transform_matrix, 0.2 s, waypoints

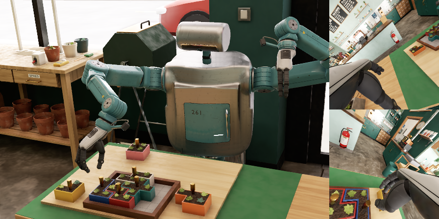R 652 -338 138, 12 2 -99, 66 -75 6, 28, tips 15 25 124, 24 68 125, 6 68 125. L 382 299 344, 1 0 -100, -100 -1 -1, 96, tips 15 12 123, 21 -106 124, 4 -106 125. Base. Camera 1916 227 861, -91 -21 -36, -21 98 -6
right matrix: 0.743 0.659 0.117 0.652 0.662 -0.749 0.019 -0.338 0.100 0.063 -0.993 0.138; gripper: 0.028; thumb: 0.015 0.025 0.124; index: 0.024 0.068 0.125; middle: 0.006 0.068 0.125
left matrix: 0.010 -1.000 0.008 0.382 -1.000 -0.010 -0.003 0.299 0.003 -0.008 -1.000 0.344; gripper: 0.096; thumb: 0.015 0.012 0.123; index: 0.021 -0.106 0.124; middle: 0.004 -0.106 0.125
base: 0.000 0.000 0.000

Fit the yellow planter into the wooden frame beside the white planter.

right matrix: 0.898 0.438 0.045 0.662 0.439 -0.899 0.007 -0.381 0.044 0.013 -0.999 0.137; gripper: 0.029; middle: 0.006 0.069 0.125
left matrix: 0.001 -1.000 0.000 0.383 -1.000 -0.001 0.000 0.299 0.000 0.000 -1.000 0.344
